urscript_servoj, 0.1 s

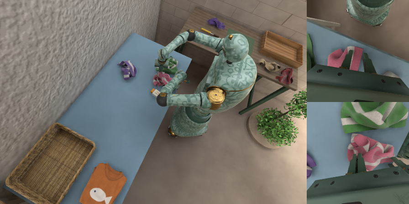R joints 95 9 -96 79 121 -102 -7, 508 -8 98, -5 -2 -100, -94 -33 5, 3. L joints 85 24 -104 124 92 -91 137, 332 44 26, 1 -9 -100, -12 99 -9, 31. Torso joints 274. Base. Camera 344 805 1148, 8 -43 -90, -90 -41 12
servoj([1.6666, 0.1570, -1.6730, 1.3789, 2.1058, -1.7875, -0.1291]) # right
rq_move(249) # right
servoj([1.4866, 0.4229, -1.8227, 2.1597, 1.6095, -1.5862, 2.3992]) # left
rq_move(182) # left
set_torso([0.274])
set_base([0.000, 0.000, 0.0000])

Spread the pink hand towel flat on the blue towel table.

servoj([1.6666, 0.1564, -1.6730, 1.3769, 2.1083, -1.7888, -0.1299]) # right
rq_move(255) # right
servoj([1.4753, 0.4234, -1.8273, 2.1525, 1.5953, -1.5814, 2.3991]) # left
